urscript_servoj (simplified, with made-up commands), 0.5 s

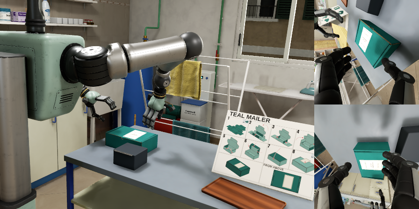R joints 108 40 -123 99 -48 7 -27, 609 -179 177, 22 25 -94, -98 9 -20, 75, tips 0 -47 145, 23 46 147, 0 46 146, -23 46 146. L joints 42 45 -43 97 -60 3 49, 584 92 175, 23 -77 -60, -19 57 -80, 74, tips 0 47 145, 23 -45 147, 0 -45 146, -23 -45 147. Torso joints 838. Base. Camera -708 -869 639, 86 44 -25, 47 -88 5
right: servoj([1.8824, 0.6979, -2.1457, 1.7219, -0.8328, 0.1197, -0.4693])
right: rq_move(103)
right: set_thumb([0.000, -0.047, 0.145])
right: set_index([0.023, 0.046, 0.147])
right: set_middle([0.000, 0.046, 0.146])
right: set_ring([-0.023, 0.046, 0.146])
left: servoj([0.7384, 0.7877, -0.7504, 1.6940, -1.0441, 0.0598, 0.8485])
left: rq_move(105)
left: set_thumb([0.000, 0.047, 0.145])
left: set_index([0.023, -0.045, 0.147])
left: set_middle([0.000, -0.045, 0.146])
left: set_ring([-0.023, -0.045, 0.147])
set_torso([0.838])
set_base([0.000, 0.000, 0.0000])

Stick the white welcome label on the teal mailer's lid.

right: servoj([1.8973, 0.7766, -2.1424, 1.7306, -0.8213, 0.1676, -0.5179])
right: rq_move(102)
right: set_ring([-0.023, 0.045, 0.146])
left: servoj([0.7386, 0.7862, -0.7514, 1.6933, -1.0439, 0.0581, 0.8490])
left: rq_move(103)
left: set_thumb([0.000, 0.048, 0.145])
